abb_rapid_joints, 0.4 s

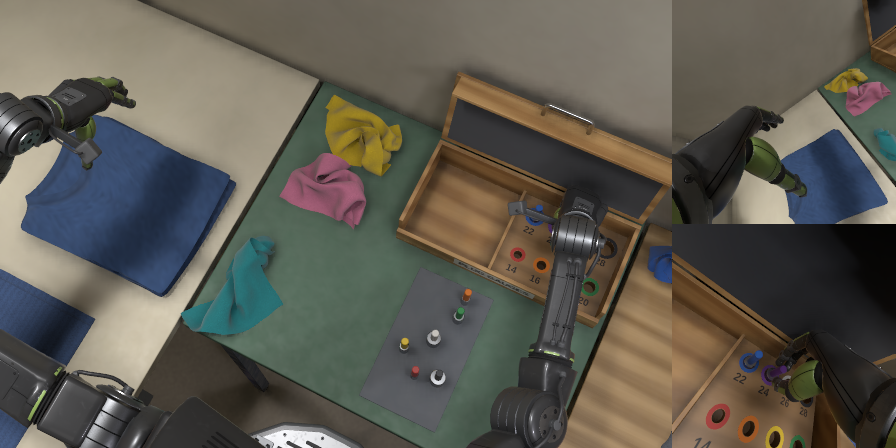R joints 69 19 -48 40 43 -59 14, 725 -244 916, 0 1 -100, 100 0 0, 16, tips 15 30 124, 24 62 125, 6 61 125, -10 41 65, -22 39 60. L joints 3 109 24 97 104 -77 15, 420 450 1226, 0 0 -100, -100 -1 0, 96, tips 15 12 123, 21 -106 124, 4 -106 125, -13 -107 122, -28 -104 102. Torso joints 433. Base. Camera 84 -174 2371, 29 19 -94, 45 -89 -4
T_ROB_R: MoveAbsJ [69.1,19.0,-47.7,40.3,43.0,-58.8,14.0], vmax, fine, tool0;
T_ROB_R: g_MoveTo 16.4;
T_ROB_R: Set_thumb [15.4,30.3,124.4];
T_ROB_R: Set_index [23.5,62.4,125.3];
T_ROB_R: Set_middle [6.1,61.1,124.6];
T_ROB_R: Set_ring [-9.9,40.6,65.3];
T_ROB_R: Set_little [-21.7,38.7,59.8];
T_ROB_L: MoveAbsJ [3.0,108.8,23.7,97.2,104.1,-76.9,15.2], vmax, fine, tool0;
T_ROB_L: g_MoveTo 96.0;
T_ROB_L: Set_thumb [15.0,12.0,123.1];
T_ROB_L: Set_index [21.1,-105.6,124.2];
T_ROB_L: Set_middle [4.0,-106.2,125.3];
T_ROB_L: Set_ring [-12.6,-106.9,121.5];
T_ROB_L: Set_little [-28.2,-104.4,102.2];
Set_torso [432.6];
Set_base [0.0,0.0,0.0];

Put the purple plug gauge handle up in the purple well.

T_ROB_R: MoveAbsJ [71.3,19.3,-46.9,41.0,44.1,-62.0,13.0], vmax, fine, tool0;
T_ROB_R: g_MoveTo 23.0;
T_ROB_R: Set_thumb [15.4,30.4,124.4];
T_ROB_R: Set_index [23.4,62.7,125.2];
T_ROB_R: Set_middle [7.1,75.2,127.8];
T_ROB_R: Set_ring [-10.0,40.6,65.2];
T_ROB_R: Set_little [-21.3,38.7,59.4];
Set_base [0.1,0.0,0.0];
